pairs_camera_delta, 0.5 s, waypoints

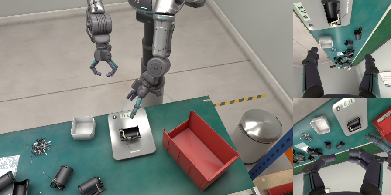R -144 -73 784, 0 89 45, 99 6 -12, 20, tips 0 -16 84, 8 15 85, -8 15 85. L -52 29 773, -52 72 46, 13 59 -79, 83, tips 0 50 96, 8 -49 97, -8 -49 97. Camera 1613, 0 -62 -79

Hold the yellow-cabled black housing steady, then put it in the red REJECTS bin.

R: position x=+0 y=+0 z=+0 grip=-1 thumb thumb_x=+0 thumb_y=+0 thumb_z=+0 index index_x=+0 index_y=+0 index_z=+0 middle middle_x=+0 middle_y=+0 middle_z=+0 | L: position x=-6 y=+8 z=+0 rotation rx=+0.6 ry=-4.1 rz=-2.6
